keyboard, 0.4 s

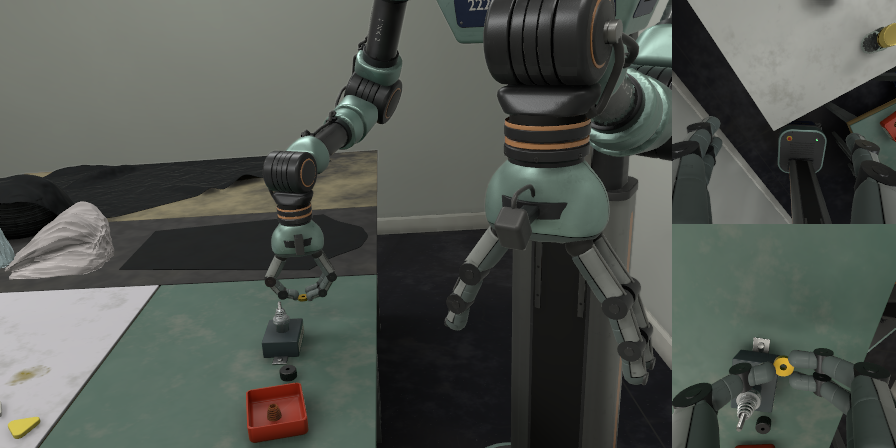R -99 496 1024, 0 100 0, 99 0 15, 11, tips 0 -16 130, 12 12 131, -12 12 131. L 145 268 454, 0 100 0, -80 0 60, 126, tips 0 75 145, 12 -74 147, -12 -74 147. Camera 557, -3 33 94, 100 8 0

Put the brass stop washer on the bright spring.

R> a30 r31 s44 x11
